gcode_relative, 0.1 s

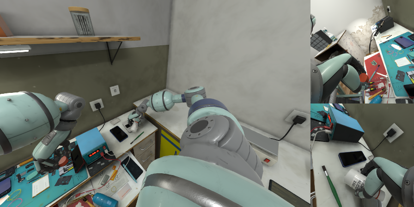R 522 -489 63, -4 -10 -99, 93 36 -7, 41, tips 15 16 124, 21 73 125, 4 71 125, -13 68 121. L 482 -67 272, -1 1 -100, 6 -100 -1, 24, tips 15 -26 124, 24 -64 126, 6 -65 125, -10 -42 57. Camera 96 -76 654, 42 -71 -56, -85 -52 1

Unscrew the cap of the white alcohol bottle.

T1 G91 G1 X-0.5 Y0.3 Z-1.7 A2.2 B0.2 C-0.2 S26.1
T2 G91 G1 X0.0 Y0.0 Z0.0 A0.0 B0.0 C0.0 S8.8
